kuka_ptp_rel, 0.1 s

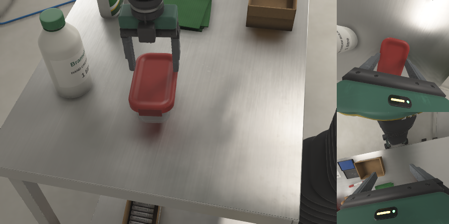R joints -17 -1 1 118 0 64 18, 369 -97 240, 0 0 -100, 0 100 0, 110. L joints -17 59 -15 52 14 70 100, 638 90 94, 0 0 -100, -100 -10 0, 85. Torso joints 697. Base. Camera 442 741 748, 16 -62 -77, -98 -19 -6

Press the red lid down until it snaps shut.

R: PTP_REL {A1 -0.04, A2 0.02, A3 0.05, A4 -0.03, A5 -0.02, A6 0.02, A7 0.10}
L: PTP_REL {A1 -0.76, A2 1.01, A3 0.09, A4 -1.71, A5 0.02, A6 0.65, A7 1.18}
L: GRIP(60.9)
